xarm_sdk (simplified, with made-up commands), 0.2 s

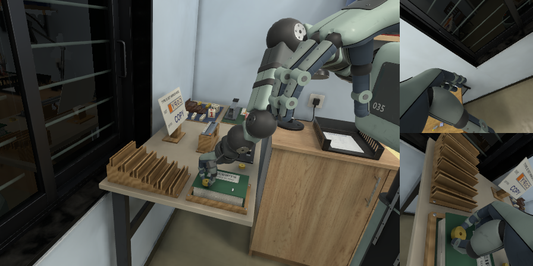R 511 -142 888, 1 1 -100, 44 -90 0, 10, tips 12 24 104, 13 55 105, 6 38 53, -9 36 47. L 492 243 1244, 0 0 -100, -100 0 0, 81, tips 13 10 103, 18 -89 104, 3 -89 105, -11 -90 102. Base. Camera 661 472 1315, -17 -90 -40, -99 15 8
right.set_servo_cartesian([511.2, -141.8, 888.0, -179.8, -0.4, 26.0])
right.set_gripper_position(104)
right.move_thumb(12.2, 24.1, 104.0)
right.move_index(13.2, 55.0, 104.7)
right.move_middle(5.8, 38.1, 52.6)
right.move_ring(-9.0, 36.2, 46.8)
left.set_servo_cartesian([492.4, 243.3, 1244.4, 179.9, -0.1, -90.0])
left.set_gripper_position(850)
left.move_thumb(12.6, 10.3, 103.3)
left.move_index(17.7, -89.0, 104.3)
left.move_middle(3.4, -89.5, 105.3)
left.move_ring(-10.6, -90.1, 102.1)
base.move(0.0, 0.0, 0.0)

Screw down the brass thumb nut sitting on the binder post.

right.set_servo_cartesian([510.9, -141.3, 887.2, -179.8, 0.2, -1.1])
right.set_gripper_position(0)
right.move_thumb(15.2, 36.0, 100.5)
right.move_index(14.4, 43.7, 101.0)
right.move_middle(5.8, 37.6, 52.9)
right.move_ring(-8.6, 35.8, 47.1)
left.set_servo_cartesian([492.3, 242.8, 1244.5, 180.0, 0.0, -90.0])
